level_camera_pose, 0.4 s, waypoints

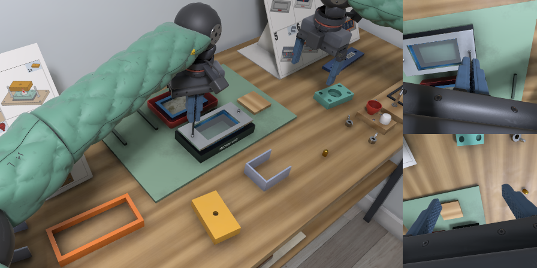R 313 530 785, 0 100 0, 64 0 -77, 100. L 16 553 616, 1 100 -5, -95 0 -32, 4. Base. Camera 667, 4 70 71, 100 -6 0
R578632446500600500564500423100 L504638404501600495405500468004 B500500500

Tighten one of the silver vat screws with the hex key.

L504639404497600496417500555000
